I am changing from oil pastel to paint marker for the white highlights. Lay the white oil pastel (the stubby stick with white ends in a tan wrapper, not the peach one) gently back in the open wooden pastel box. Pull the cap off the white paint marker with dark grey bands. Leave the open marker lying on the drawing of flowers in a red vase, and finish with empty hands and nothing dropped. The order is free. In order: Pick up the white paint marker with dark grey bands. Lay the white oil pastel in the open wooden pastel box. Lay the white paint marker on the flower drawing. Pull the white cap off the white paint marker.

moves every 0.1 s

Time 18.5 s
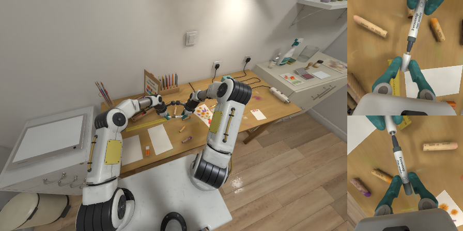C553 R518672380466594498493500600014e553568327 L491672378534594503507500400014e444588312

R504499499 L489499498
L493499498
hold
hold
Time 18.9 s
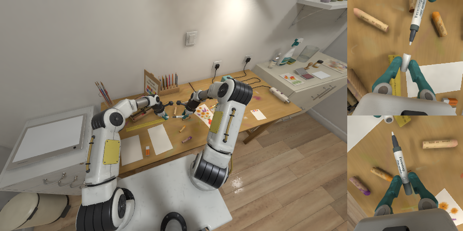C553 R520672380466594498493500600014e553568327 L488672378535594502507500400014e442587312

hold
R506499500500502500500 L501499498
R515500502500504500500 L504500497
R528500505500508500500 L509501495
R541501507500511500500 L513502494
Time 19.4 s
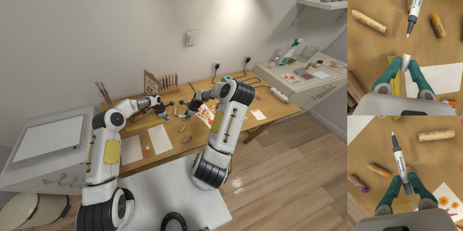C553 R524672381466594499497500600014e556568326 L490672377534594502507500400014e443587312

R549501508500513500500 L517503492
R553502510501515499500 L521505491
R554502510501515499500 L520508491
R554502510500515500500 L516512492
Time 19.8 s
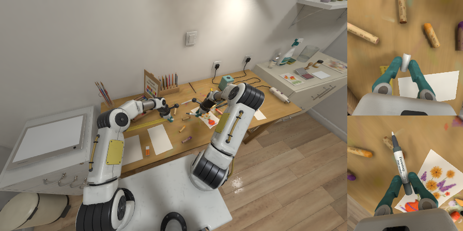C553 R548674386466594507520500598014e564571324 L498675374534594502507500400014e447588312

R555501510500515500500 L509515494
R553503509500515500500 L504515497
R544509507501513499500 L500512499
R532516506501509499500 L499509499
